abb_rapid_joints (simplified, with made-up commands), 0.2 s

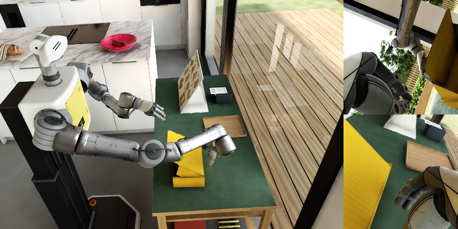R joints 66 12 -44 38 88 -75 -50, 727 -14 897, -24 0 -97, 18 98 -5, 44, tips 14 21 134, 25 80 136, 7 81 135, -11 43 72. L joints -6 46 -38 138 -30 -37 30, 487 185 1026, 77 0 -64, -49 64 -59, 0, tips 18 -47 132, 26 -57 136, 6 -47 131, -11 -45 64. Torso joints 812. Base. Camera 568 -995 1967, -2 79 -61, 100 -1 -5
T_ROB_R: MoveAbsJ [66.2,12.4,-44.3,38.4,87.9,-74.5,-49.8], v10, fine, tool0;
T_ROB_R: g_MoveTo 43.9;
T_ROB_R: Set_thumb [13.6,20.7,134.3];
T_ROB_R: Set_index [25.4,80.3,135.6];
T_ROB_R: Set_middle [6.8,81.3,135.3];
T_ROB_R: Set_ring [-10.6,43.3,71.6];
T_ROB_L: MoveAbsJ [-6.0,45.6,-38.4,138.2,-30.0,-37.0,30.1], v10, fine, tool0;
T_ROB_L: g_MoveTo 0.0;
T_ROB_L: Set_thumb [18.2,-47.2,131.6];
T_ROB_L: Set_index [26.3,-56.7,136.0];
T_ROB_L: Set_middle [5.7,-47.0,131.2];
T_ROB_L: Set_ring [-10.9,-45.1,63.7];
Set_torso [812.1];
Set_base [0.0,0.0,0.0];

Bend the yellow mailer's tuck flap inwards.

T_ROB_R: MoveAbsJ [66.1,12.4,-44.3,38.6,87.8,-74.5,-49.6], v10, fine, tool0;
T_ROB_R: g_MoveTo 44.1;
T_ROB_R: Set_thumb [14.1,20.9,134.3];
T_ROB_R: Set_index [25.4,80.5,135.6];
T_ROB_R: Set_ring [-10.6,43.2,72.1];
T_ROB_L: Set_thumb [17.6,-45.6,132.2];
T_ROB_L: Set_index [25.5,-54.2,135.2];
T_ROB_L: Set_middle [5.8,-53.5,134.2];
T_ROB_L: Set_ring [-10.9,-45.0,65.2];
Set_base [0.0,-0.1,0.0];
